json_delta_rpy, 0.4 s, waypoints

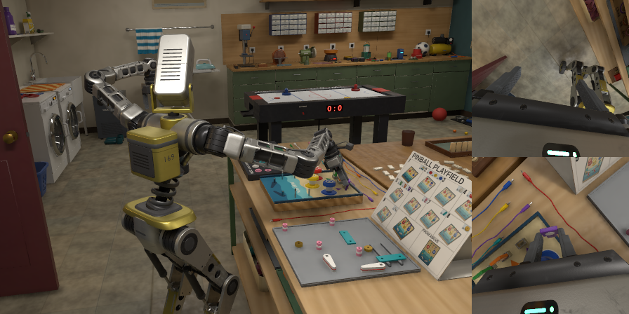R 540 -458 110, 19 -44 -88, -92 -39 0, 31. L 293 448 359, 0 0 -100, 0 -100 0, 110. Base. Camera -912 -1145 748, 71 63 -32, 65 -75 -3

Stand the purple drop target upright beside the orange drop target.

{"right": {"position": {"x": 44.0, "y": 26.5, "z": 6.5}, "rotation": {"roll": -9.0, "pitch": -3.7, "yaw": 15.3}, "grip": 0.19}, "left": {"position": {"x": 0.1, "y": 0.1, "z": -0.1}}}
